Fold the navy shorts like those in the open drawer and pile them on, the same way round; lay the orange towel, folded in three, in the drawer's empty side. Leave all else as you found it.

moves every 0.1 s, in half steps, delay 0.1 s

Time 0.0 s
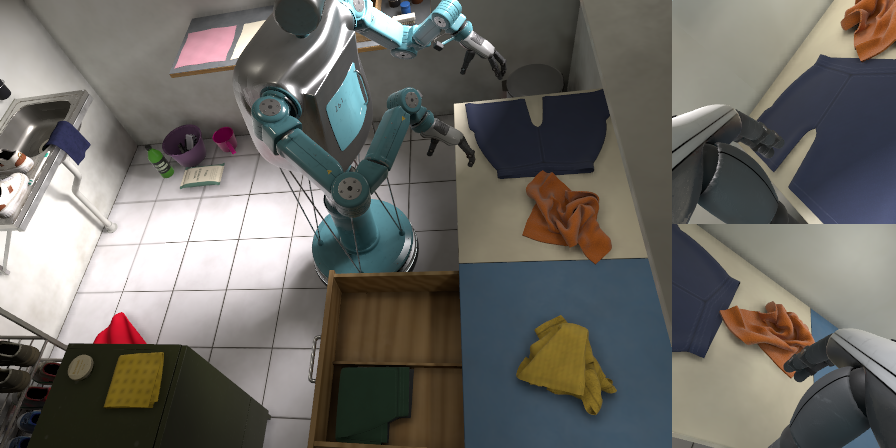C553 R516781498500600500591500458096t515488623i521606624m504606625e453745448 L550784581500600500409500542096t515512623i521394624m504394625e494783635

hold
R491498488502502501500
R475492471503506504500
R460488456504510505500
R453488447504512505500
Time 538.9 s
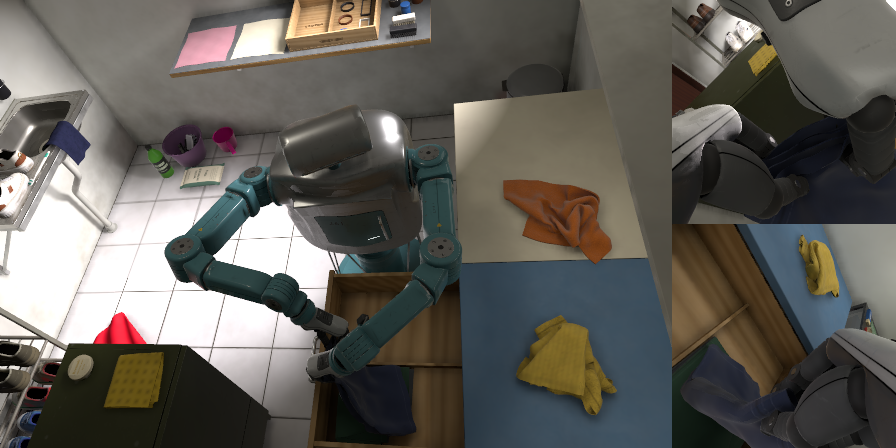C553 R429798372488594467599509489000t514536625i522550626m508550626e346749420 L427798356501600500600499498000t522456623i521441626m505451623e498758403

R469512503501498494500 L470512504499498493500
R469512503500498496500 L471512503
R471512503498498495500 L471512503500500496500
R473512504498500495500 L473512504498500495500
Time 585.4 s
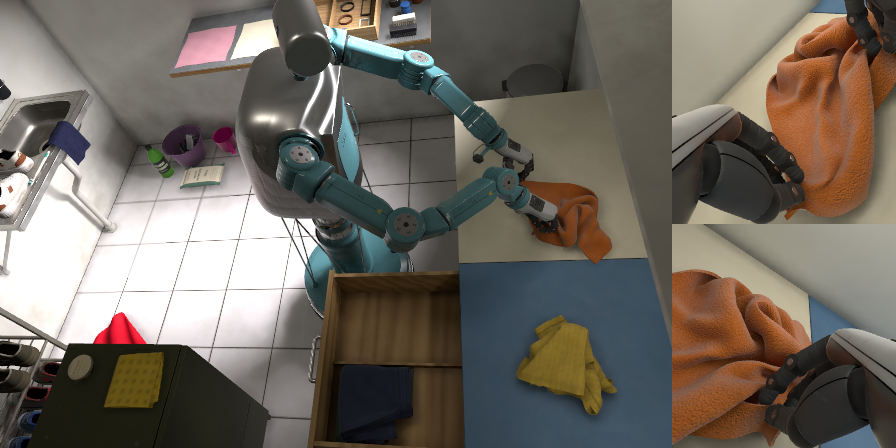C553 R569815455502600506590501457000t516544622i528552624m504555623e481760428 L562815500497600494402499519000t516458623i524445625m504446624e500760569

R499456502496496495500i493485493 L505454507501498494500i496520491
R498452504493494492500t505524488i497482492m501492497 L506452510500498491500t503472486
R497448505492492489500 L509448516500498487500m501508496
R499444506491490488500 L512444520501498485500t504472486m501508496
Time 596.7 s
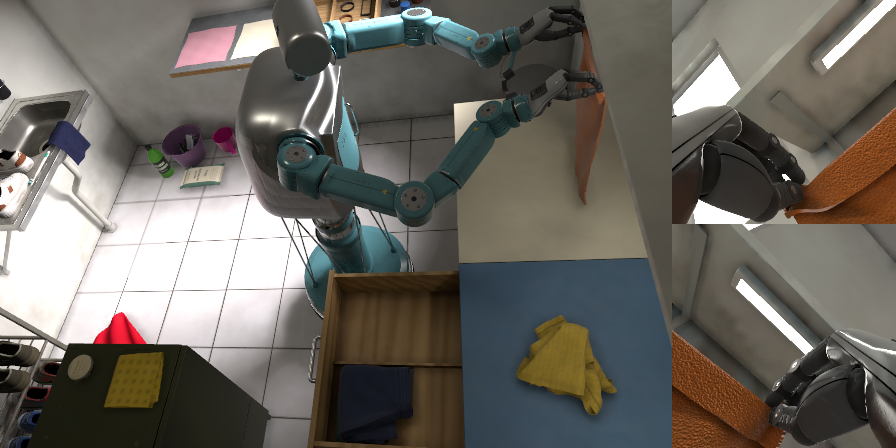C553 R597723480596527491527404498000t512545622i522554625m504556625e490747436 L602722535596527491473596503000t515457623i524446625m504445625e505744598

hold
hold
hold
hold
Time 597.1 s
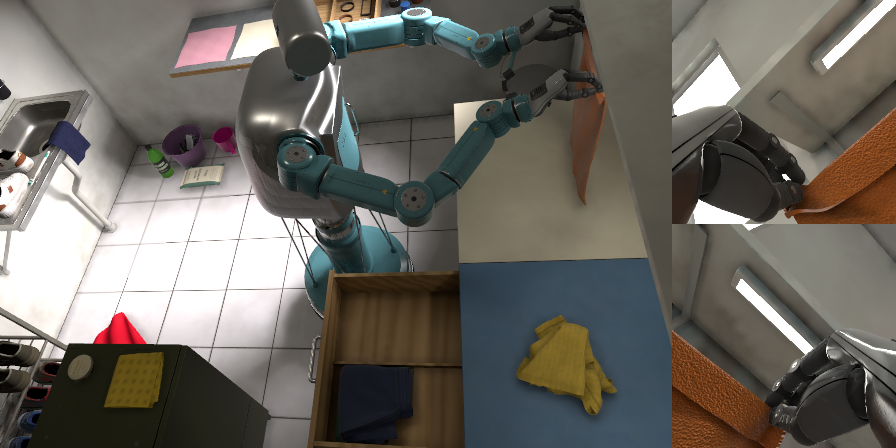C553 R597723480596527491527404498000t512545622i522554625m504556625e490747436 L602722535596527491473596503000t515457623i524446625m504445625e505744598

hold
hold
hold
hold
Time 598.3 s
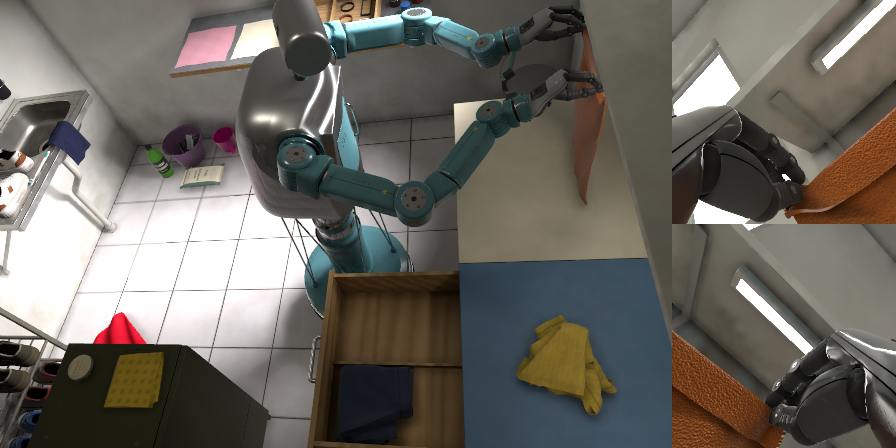C553 R597723480596527491527404498000t512545622i522554625m504556625e490747436 L602722535596527491473596503000t515457623i524446625m504445625e505744598

hold
hold
hold
R503500499 L503500499
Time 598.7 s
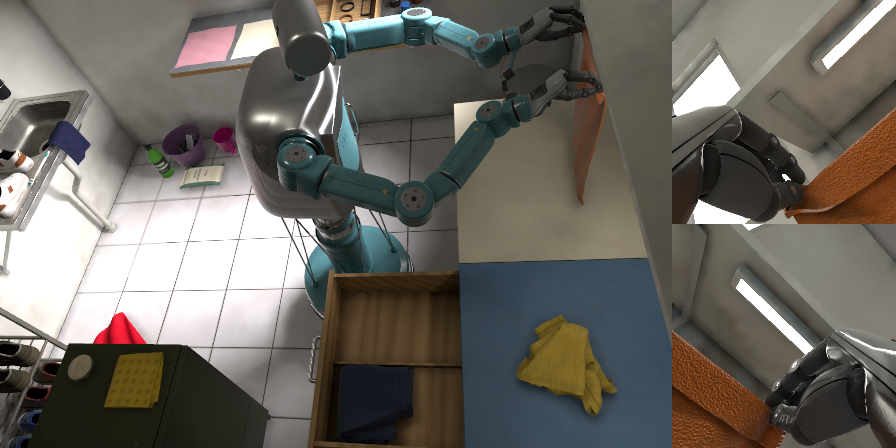C553 R597723480596527491527404498000t512545622i522554625m504556625e490747436 L602722535596527491473596503000t515457623i524446625m504445625e505744598

R517500498501500498500 L516500500
R531500497e508488518 L530500498499500497500
R536500497501498498500 L536502497
R531500497 L531504497
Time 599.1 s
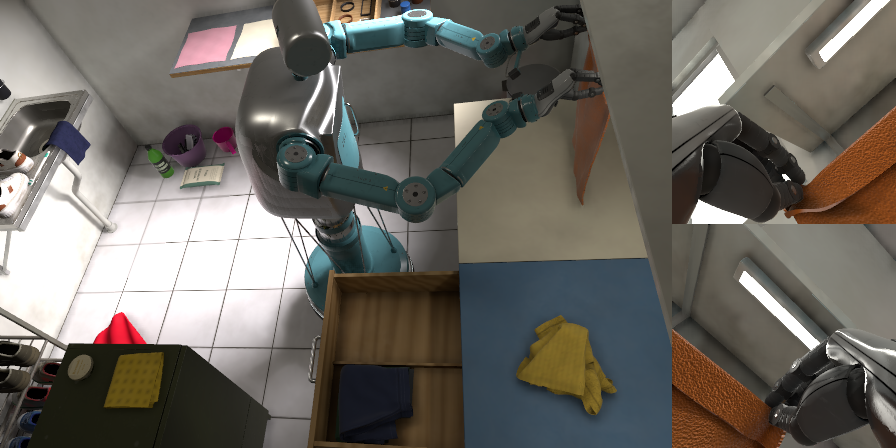C553 R602723479596526491526403498000t512545622i522554625m504556625e492746440 L607723535596526491474597502000t515457623i524446625m504445625e506743594

R527504496501500498500 L527504496
R523504499 L526504498
R522506498 L522504498499500497500
R517506498 L516504500
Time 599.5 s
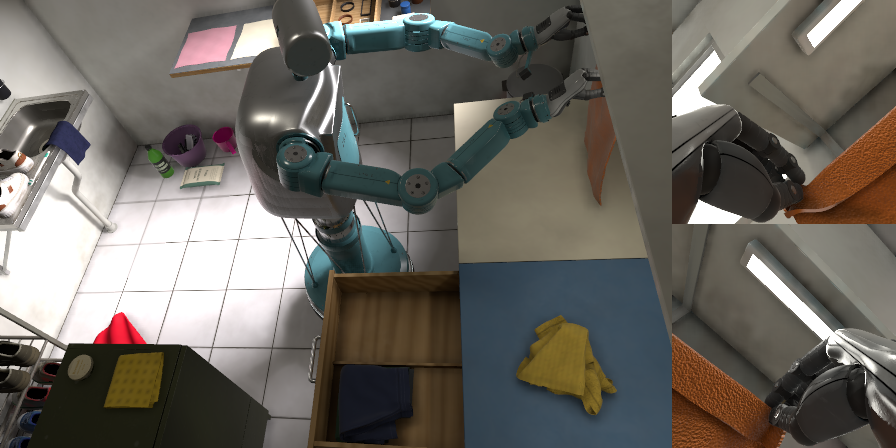C553 R607724479596526492525403497000t512546622i522554625m504556625e494745445 L613724534596525491475597502000t515457623i524446625m504445625e507743588

R512506499 L512506499
R509506500499500497500 L509506500
R505506498 L505508498
R503510499 L503510499
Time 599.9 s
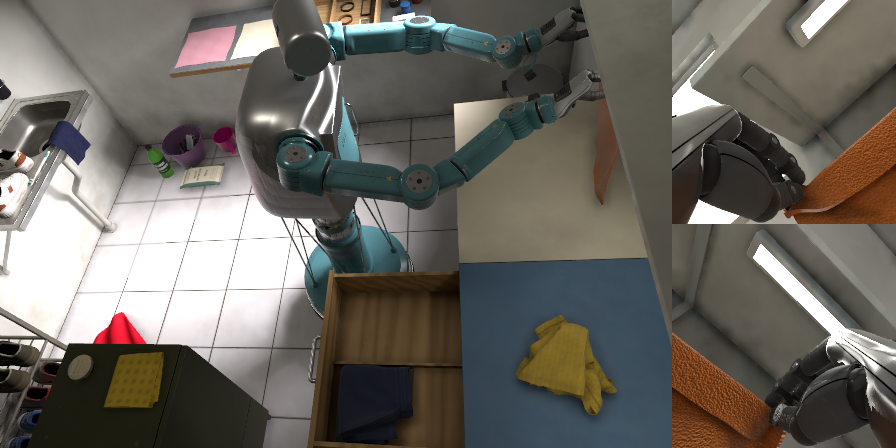C553 R609725478597525491524403497000t512546622i522554625m504556625e494745447 L614725534597524491476597502000t515457623i524446625m504445625e507743586

R497512501499500502500 L497512501
R493516501501500503500 L493516501501498503500e499502511
R488520501501500503500 L487520502500500504500
R484522500500500504500 L486520501500500504500
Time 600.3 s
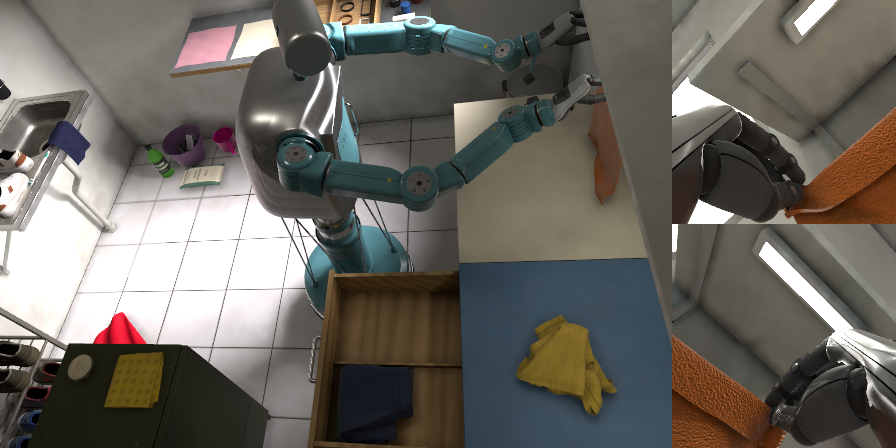C553 R609728478596526492526403497000t512546622i522554625m504556625e494747446 L614728534596526492474597502000t515457623i524446625m504445625e506743586

R483522502500500504500 L483522502500500504500
R481524501500500504500 L483524502500500504500
R479524500500500504500 L480526503502500505500
R477524501501500507500 L477524501501500507500
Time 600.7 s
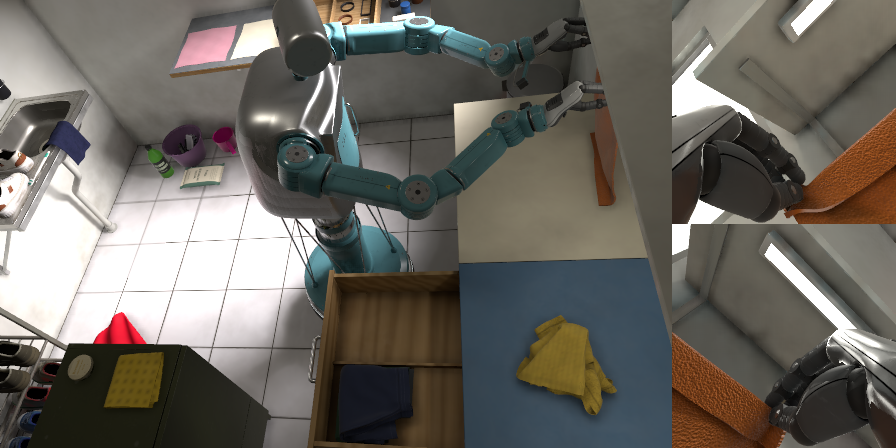C553 R605733479595529492529404497000t512546622i522554625m504556625e492750443 L610733534595529491471596502000t515457623i524446625m504445625e506746591

R474526502501500507500e489508478 L471526503501500507500
R470526504501500507500e488506475 L470526504501500507500i496519491
R467526502500500509500 L469528503501500510500
R467528502501500510500 L467528502501500510500
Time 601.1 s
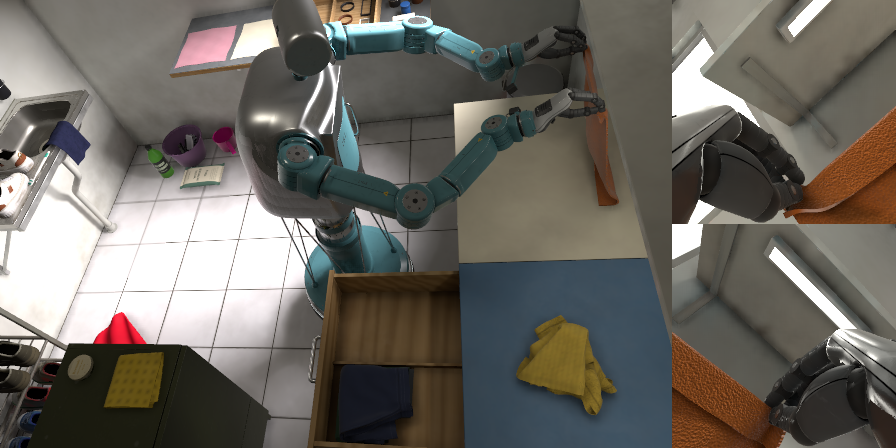C553 R598739480593535492535406497000t512546622i522554625m504556625e489753436 L603740535593535491465594503000t515457623i521446625m504445625e504750598

R465528502501500510500 L465526502501500510500i498520490
R465530502501500510500 L466530504501500510500i499521490
R467530502500500509500 L468530505500498509500e492508523
R469528503500500509500 L467530502500498509500i498514493e493506521
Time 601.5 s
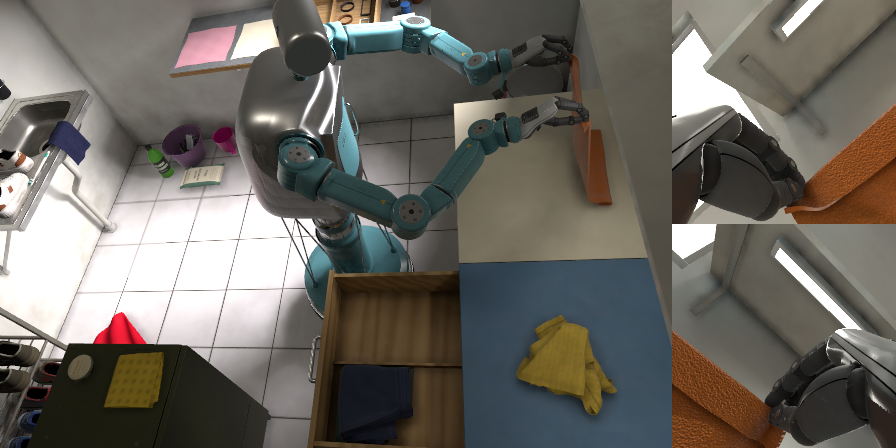C553 R591745480591541492540409496000t512546622i522554625m504556625e486755433 L596745536591541492459591504000t516455623i522451623m504445625e503752602

R467530502501500510500 L467530502501500510500
R467530502501500510500 L467530502501500510500i498515492
R467530502500500509500 L468530505501500510500i499516491
R467532502501500512500 L466530504501500510500
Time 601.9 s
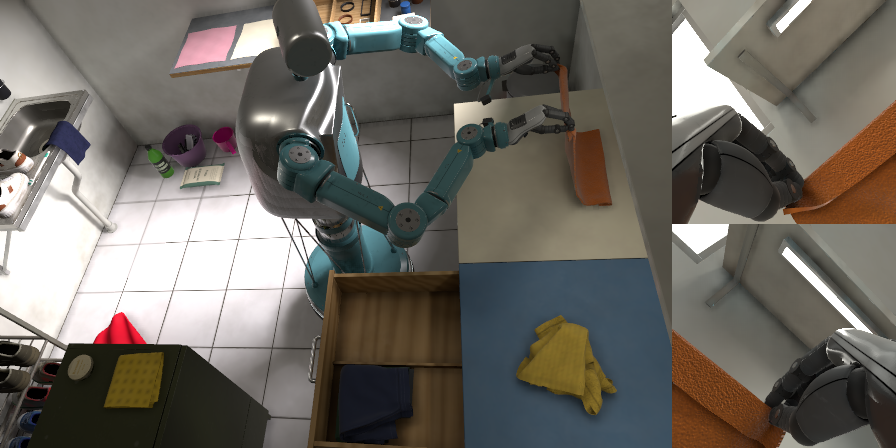C553 R584751481588547493547412496000t512546622i522554625m504556625e483758429 L589752536588547492453588504000t515455623i522450624m504445625e501754606

R467532502501500512500e487504486 L467532502501500510500i497515492
R464532503501500510500e489504487 L467532502501500510500
R464532503501500510500 L465534502501500512500
R466534504501500512500 L464534503501500512500
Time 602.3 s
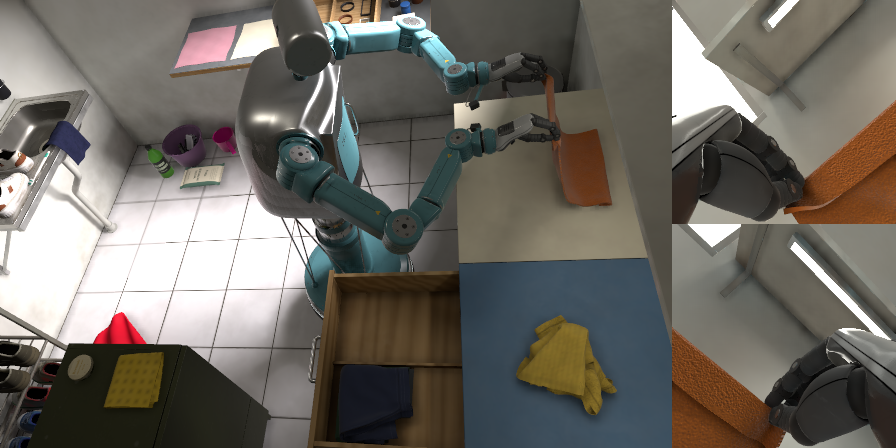C553 R575760482584554493554416495000t512546622i522554625m504556625e480761426 L580760537584555493446584505000t515455623i521449624m504445625e499758610

R465534502499502511500 L466532504501500510500i498517491
R465534502501502512500 L464534503501500512500e491508513
R464534503501500512500 L464534503501500512500e492506511
R464534503501500512500 L464534503501500512500e492510511
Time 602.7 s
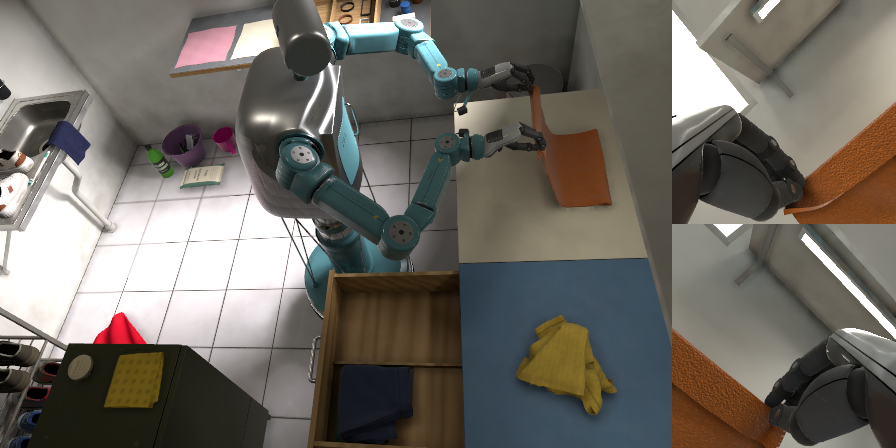C553 R569766482580560493560420494000t512546622i522554625m504556625e478763424 L574766537580560493440580506000t515455623i522450624m504445625e497760612

R462536502501500512500 L464538503501500512500e491512509
R462536502501500512500 L464536503501498512500
R462536502501500512500 L461536504501500512500
R465534502501500510500 L463534505501500510500
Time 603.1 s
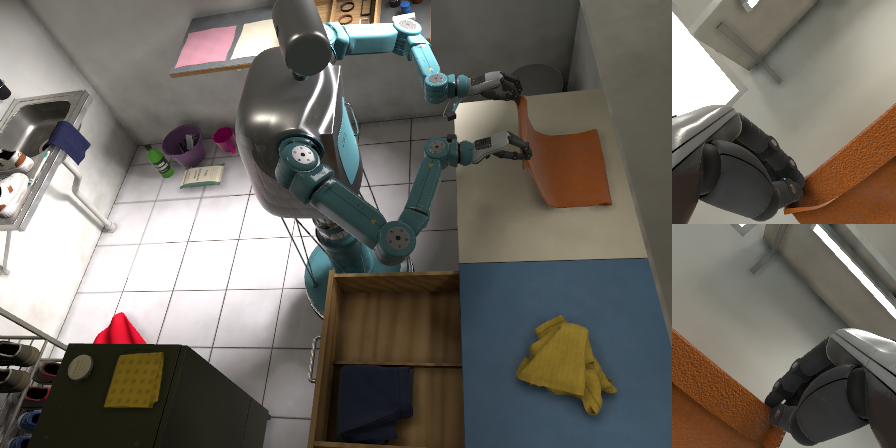C553 R560774483574567493566425494000t512546622i522554625m504556625e475765422 L565774538574567493434575505000t515455623i522450624m504445625e495762614

R478522502501500507500 L478522502501500507500
L493508501
hold
hold
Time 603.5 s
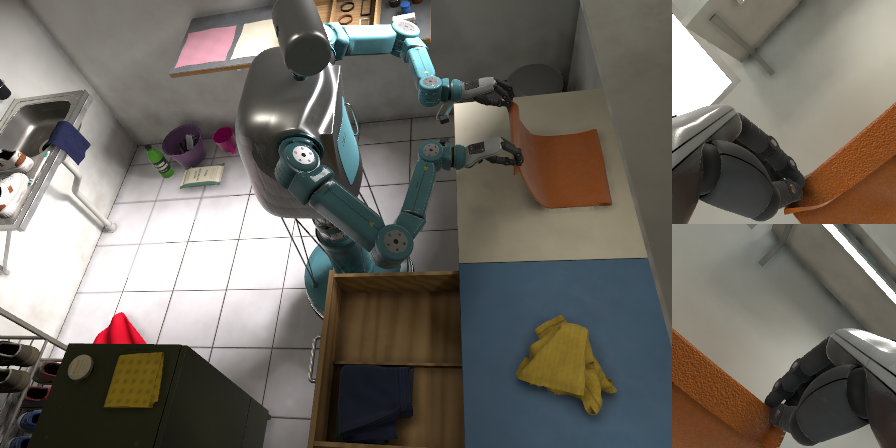C553 R556778483571570493569428494000t512546622i522554625m504556625e473767421 L561778539571570493431572506000t515455623i522450624m504445625e493764616

hold
R500500500
hold
hold
R488514501500500504500 L488512501503500504500
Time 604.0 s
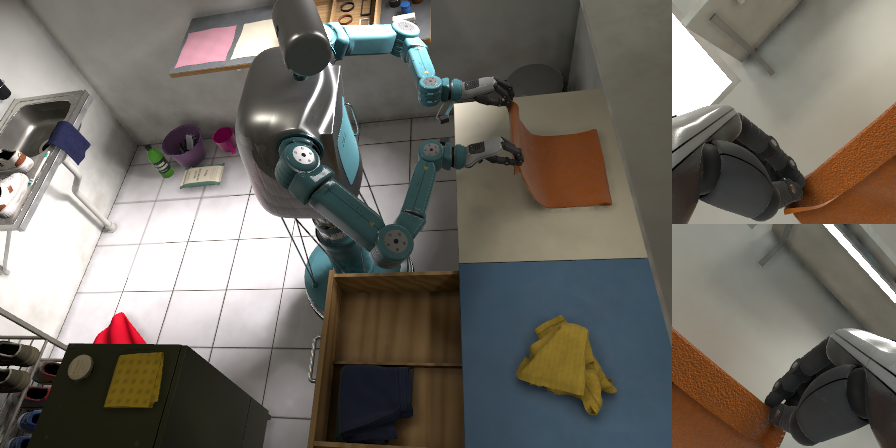C553 R556778483571570493569428494000t512546622i522554625m504556625e473767421 L561778539571570493431572506000t515455623i522450624m504445625e493764616

R476528503502500508500e493502492 L478526504502500508500
R470532502501500510500e490504493 L470534504501500510500
R470530502501500510500e489508494 L470534504501500510500
R470532502501500512500 L471532503501500510500
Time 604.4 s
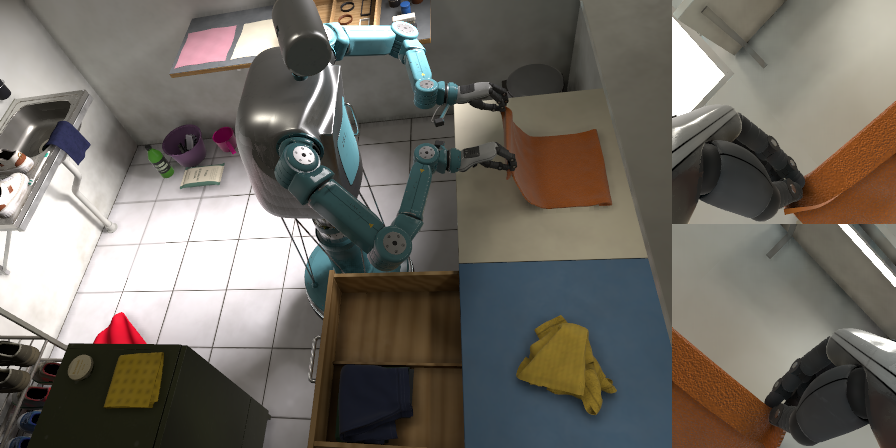C553 R550784484567574494574433493000t512546622i522554625m504556625e471768420 L556784539567574494426567507000t515455623i522450624m504445625e491766617

R470532502501500512500 L471532503501498512500
R471530503501500512500 L470532502501500512500e494506503
R471530503501500512500 L470530502501500510500e495504504
R470530502501500512500 L470530504501500510500
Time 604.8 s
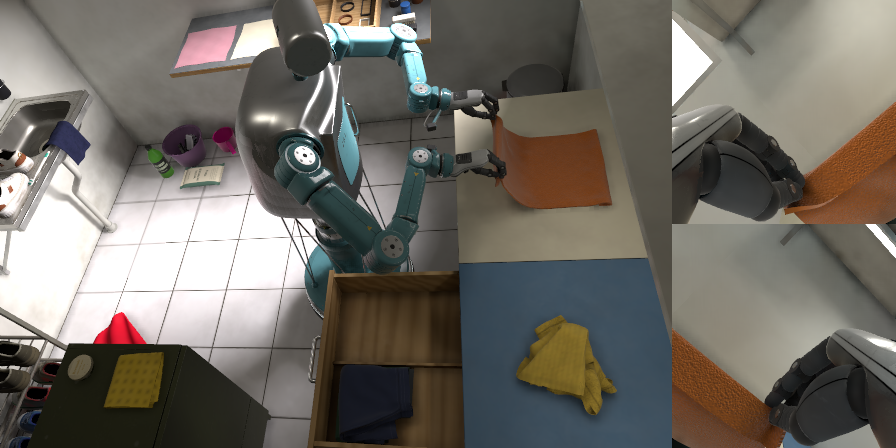C553 R544791484560580495579439493000t512546622i522554625m504556625e469770420 L549791540561579495421561507000t515455623i522450624m504445625e490768617

R470530502501500510500 L471530503501500512500
R470530502501500510500 L471530503502500513500
R470530502501500512500 L470528502502500513500
R470530502501500512500 L469530503501500512500
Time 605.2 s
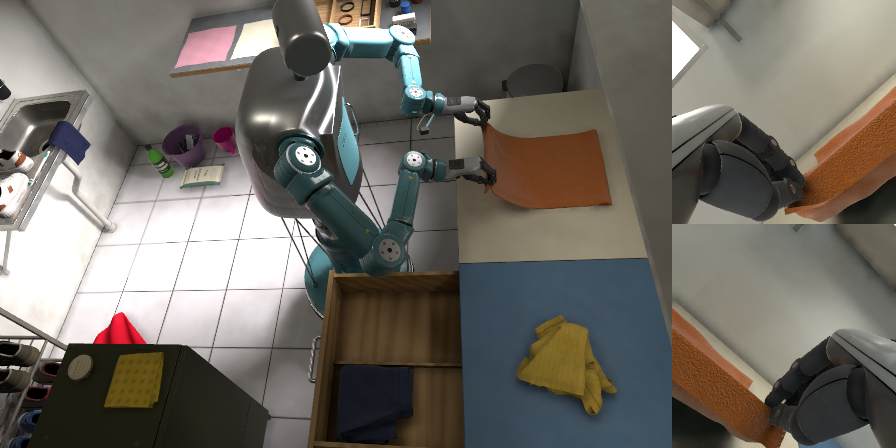C553 R537798485554584496584446492000t512546622i522554625m504556625e466773419 L542798540554584495416554508000t515455623i522450624m504445625e488771618

R470528502501500512500 L470530504501498512500
R469528503501500512500e495504497 L469528503501500512500
R467528502501500512500 L467528502501500512500
R467528502501500512500 L466528504502500513500e495506502
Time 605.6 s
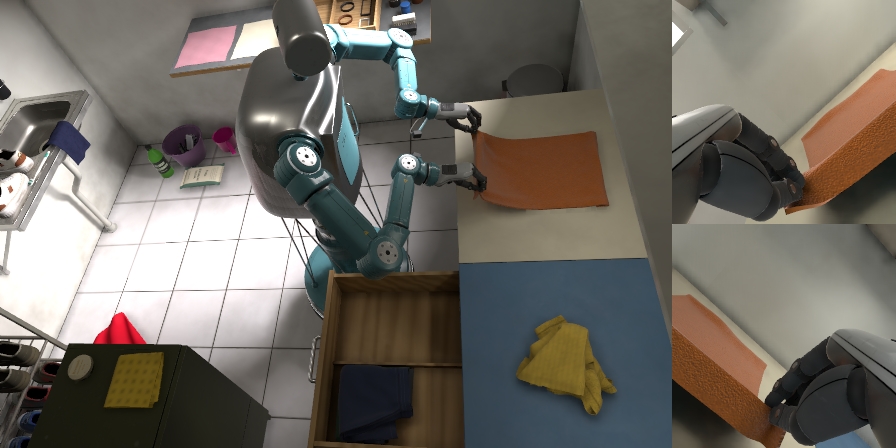C553 R530804485547588496588453492000t512546622i522554625m504556625e464774419 L535804541547588496412547508000t515456623i522450624m504445625e486774619

R465528502501500512500 L467528502502500513500e495504502
R467526502501500512500 L469526503501500512500
R471526503501500512500 L471526503501500512500
R476526503501500512500 L474524502501500512500
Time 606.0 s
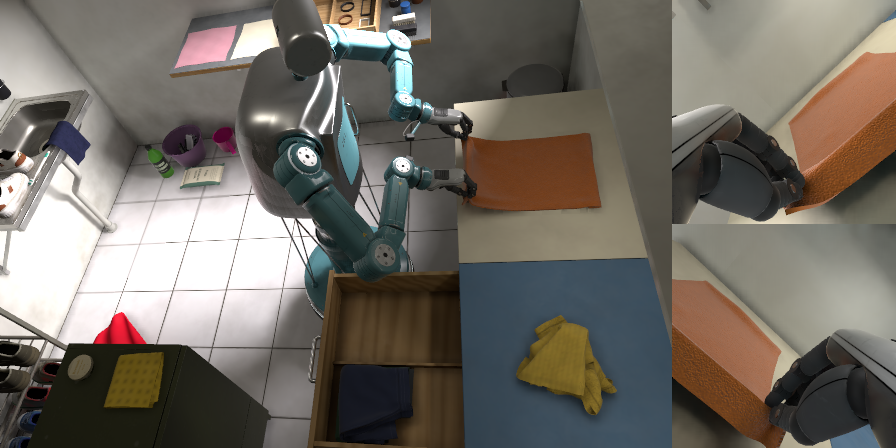C553 R523810486539592497592461492000t512546622i522554625m504556625e462776418 L528810542539592497408539509000t515456623i522450624m504445625e484775619

R478524502502500513500 L477524501501500510500
R481522501501500512500 L483522502501500510500
R486520501501500510500 L486520501501500510500
R488520501501500510500 L487520502501498510500
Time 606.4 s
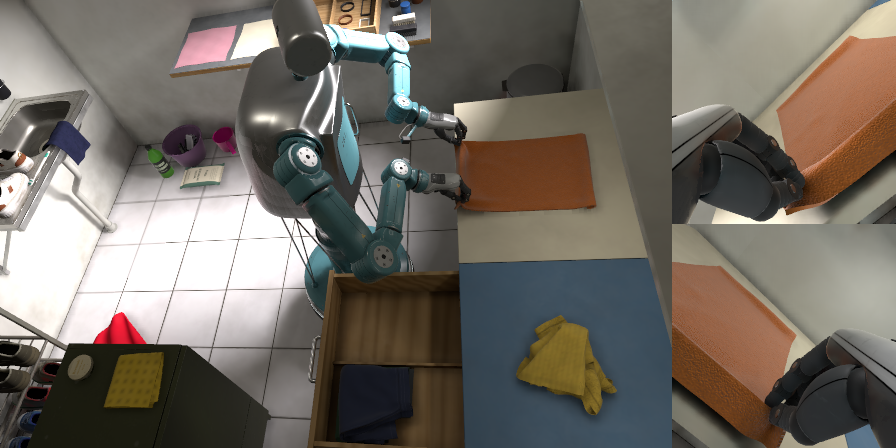C553 R519815486532595497594467491000t512546622i522554625m504556625e460777418 L524815542533594497406533509000t515456623i522450624m504445625e483776619

R489518499500500509500 L490520501501500510500
R491516500500500509500 L493516501500500509500
R495516502500500509500 L495514502500500509500
R497510501 L497510501
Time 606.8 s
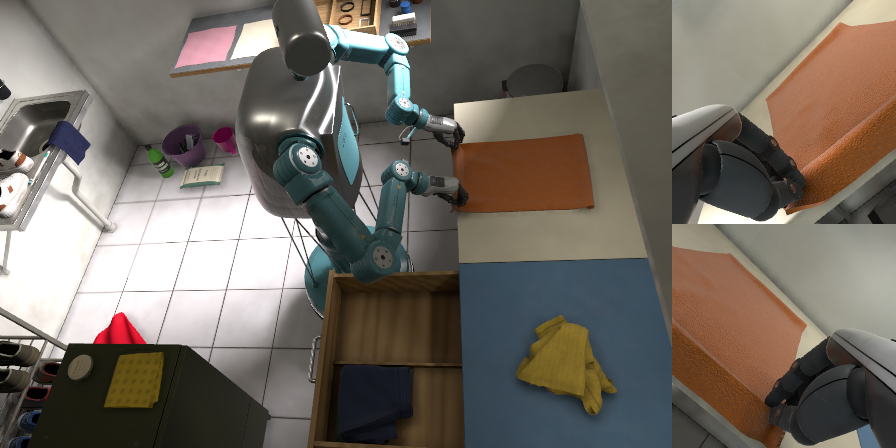C553 R516819487525597498596475491000t512546622i522554625m504556625e460778419 L522819542526597498404526509000t515456623i522450624m504445624e482778619

hold
hold
hold
Rt506520490i498483492m501492496 Lt503478489i498513493m500508496
Rt504503498i499496497m500502499 Lt501495496i499500498m500498499
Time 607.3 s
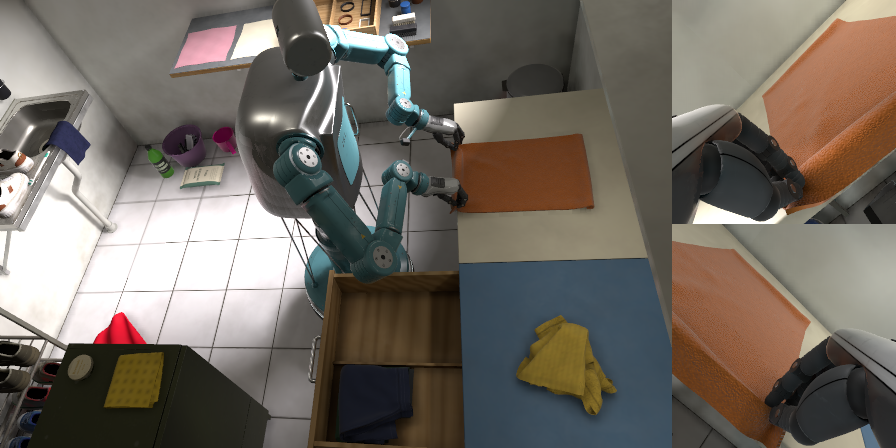C553 R516819487525597498596475491000t512546622i522554625m504556625e460778419 L522819542525597498404525509000t515456623i522450624m504445624e482778619

Rt503484502i500511500m500512500 Lt500515501i499485501m500488500
R500500500502500501500t503476503i500516501m500515501 Lt499523502i497480502m500485501
Rt503475503i499517501m500513501 Lt499525503i499479502m500485501
Rt501486501i500509500m500506500 Lt500514502i498484501m501489501
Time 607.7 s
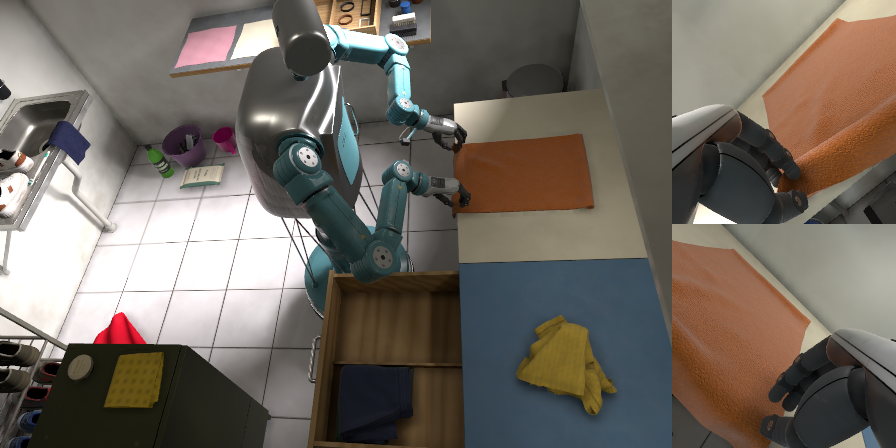C553 R516819487524597498597476491028t515526624i521569626m504570625e460778419 L522819542525597498404525509028t515474624i522433625m504430625e482778619

Rt500496500 Lt500504500i498489500m501494500
Li498493500
Lm501502500
Li499498500m501504500
Li499499500m501505500
Li499500500m501506499
Li499500500m501507499
